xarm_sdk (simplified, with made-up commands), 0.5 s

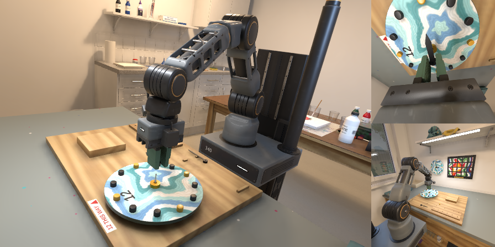R 558 119 116, 0 0 -100, -100 3 0, 15. Base. Camera 858 517 393, -64 -69 -33, -75 65 12
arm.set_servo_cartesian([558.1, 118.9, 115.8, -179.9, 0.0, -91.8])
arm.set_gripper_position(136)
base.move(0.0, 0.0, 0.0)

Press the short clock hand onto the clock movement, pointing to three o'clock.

arm.set_servo_cartesian([560.6, 119.7, 108.3, -179.7, 0.1, -91.8])
arm.set_gripper_position(0)
